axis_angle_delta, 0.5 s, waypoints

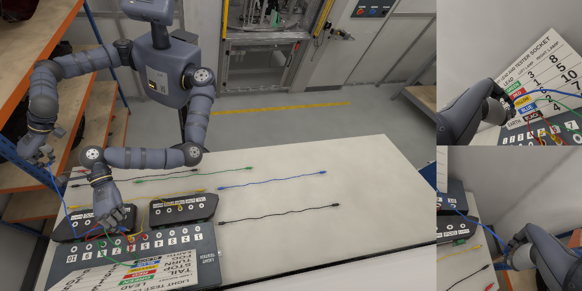R 647 -84 273, 0 -6 -100, 98 -18 1, 2, tips 15 35 125, 16 58 126, 6 45 64, -10 43 57, -21 41 52. L 685 293 272, 18 43 -88, -57 -69 -45, 1, tips 14 -36 124, 16 -59 126, 6 -44 64, -10 -43 56, -22 -42 51. Base. Camera 698 607 908, -55 -25 -79, -48 87 6

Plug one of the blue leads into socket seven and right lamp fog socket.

right position: 0.0 0.2 0.1; rotation: -0.92 -0.37 -0.15 0.1; gripper: 0.0; thumb: 0.1 0.9 -0.2; index: 0.1 -1.0 -0.3; middle: 0.0 0.0 0.0; ring: 0.0 0.0 0.0; little: 0.0 0.1 -0.1
left position: -0.2 0.3 0.0; rotation: -0.57 -0.77 -0.29 0.1; gripper: 0.0; thumb: 0.2 -0.8 -0.3; index: 0.1 0.8 -0.2; middle: 0.0 0.0 0.0; ring: 0.0 0.0 -0.1; little: 0.0 0.0 0.0
base: 0.4 0.0 -1.2
